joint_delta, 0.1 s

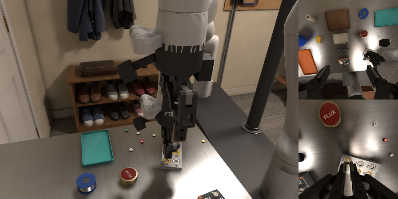R joints 60 59 -2 36 1 85 119, 394 256 55, 0 0 -100, 0 -100 0, 9. L joints 48 17 79 88 -17 89 -149, 429 395 259, 0 0 -100, 0 -100 0, 85. Camera 529 724 498, -14 -85 -50, -99 15 2

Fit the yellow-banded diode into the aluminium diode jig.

R500501500502500497500491
